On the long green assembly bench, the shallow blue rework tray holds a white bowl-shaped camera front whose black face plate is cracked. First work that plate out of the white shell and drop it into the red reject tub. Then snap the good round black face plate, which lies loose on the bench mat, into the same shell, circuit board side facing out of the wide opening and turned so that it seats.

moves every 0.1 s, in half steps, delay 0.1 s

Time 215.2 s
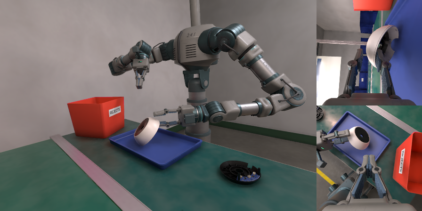C512 R479511432491576436401500515000e434488526 L497543396401501490501600504027e630535414

R501472522503504501500 L491486500500500509500
R499486512 L494488501499500507500
R500494504500500500500 L496490502500500504500
hold
L499496503
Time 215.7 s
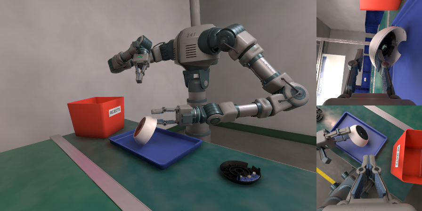C512 R478508434490577437401500516000e434486527 L495541396401496490495600505027e628534410

hold
hold
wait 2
L499500503499498503487
L499502503498496505500
L499504503499496507500
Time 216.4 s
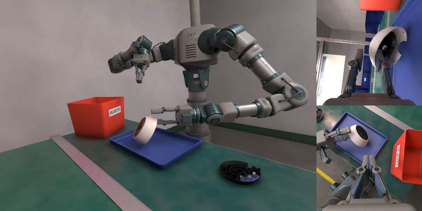C512 R478508434490577437401500516000e434486527 L495542396401494489494600504019e628534410

L499504503501496506500
L499500503
hold
hold
hold
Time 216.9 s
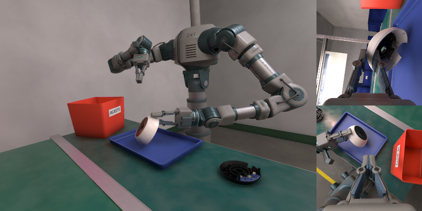C512 R478508434490577437401500516000e434486527 L495543396401491486490599504014e627534410

L501496502498500501486
L501492502
L498490501
L495490502
L495488502
L496486502
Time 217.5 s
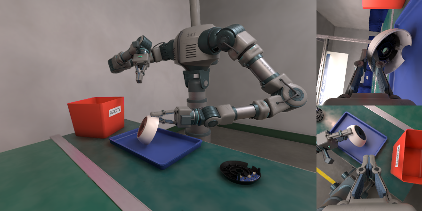C512 R478508434490577437401500516000e434486527 L494541396401490486490599504007e626535411

L495480502
L494474501
L494476501
L496482502
L499488503
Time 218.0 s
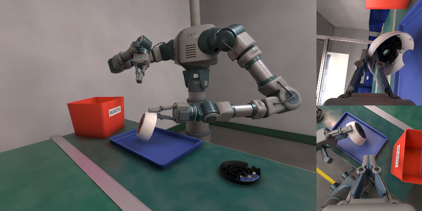C512 R478508434490577437401500516000e434486527 L492537395401491486490599504007e625538416

hold
hold
L498496501505500498500
L498496496511500495500
L498496495517502494500
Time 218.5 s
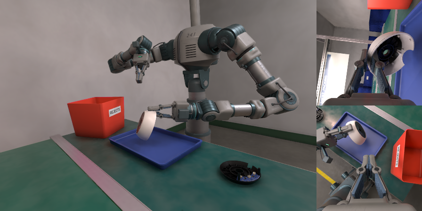C512 R478508434490577437401500516000e434486527 L492536395401492486491599506007e624540419

L497496493524504491500
L496494486530504489500
L495496485535502486500
L496498486537502485500
L496500486537500485500
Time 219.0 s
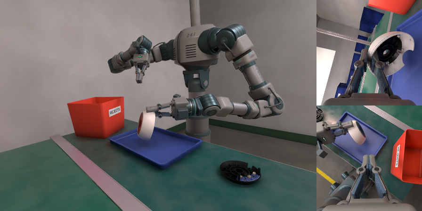C512 R478508434490577437401500516000e434486527 L491536391401506489502594533007e616547430

L495500485536500483500
L495500485536500483500
L496502486536498483500
L497504488536496483500
L497504488536494483500
